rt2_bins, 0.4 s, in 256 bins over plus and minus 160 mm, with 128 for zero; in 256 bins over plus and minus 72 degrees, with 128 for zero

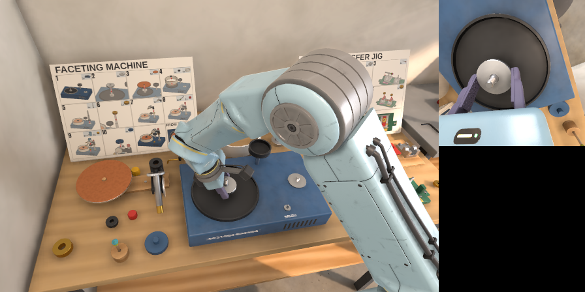R 306 -374 97, -40 11 -91, 26 96 0, 55. Base. Camera 422 30 690, -16 -69 -71, -98 19 4

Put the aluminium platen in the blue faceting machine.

0 128 128 126 128 128 129 16 128 128 128
